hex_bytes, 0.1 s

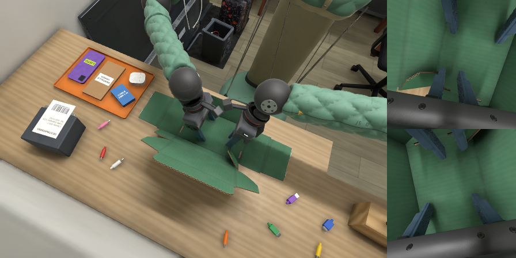R 83 660 309, 38 91 -17, -42 0 -91, 76. L 156 633 254, -30 94 -18, 38 29 88, 23. Base. Camera 677, 5 91 42, 100 -6 0

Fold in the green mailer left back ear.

8008008008008008004F885484583075F8807D96CC800800800
